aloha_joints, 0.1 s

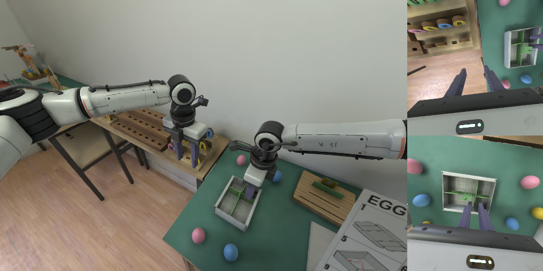R joints 97 22 -115 92 -84 67 1, 464 -90 64, 0 0 -100, 92 -38 0, 20. L joints 89 31 -90 89 89 -90 -143, 499 140 148, 0 0 -100, -37 -93 0, 54. Torso joints 390. Base. Camera 153 16 568, 75 14 -65, 19 -98 0
[1.558, 0.541, -1.576, 1.559, 1.561, -1.566, -2.498, 0.42, 1.684, 0.377, -2.015, 1.611, -1.472, 1.171, 0.011, 0.15, 0.390, 0.000, 0.000, 0.000]

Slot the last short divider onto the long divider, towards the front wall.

[1.558, 0.540, -1.576, 1.558, 1.561, -1.566, -2.498, 0.42, 1.733, 0.479, -2.002, 1.643, -1.443, 1.214, -0.054, 0.15, 0.390, 0.000, 0.000, 0.000]
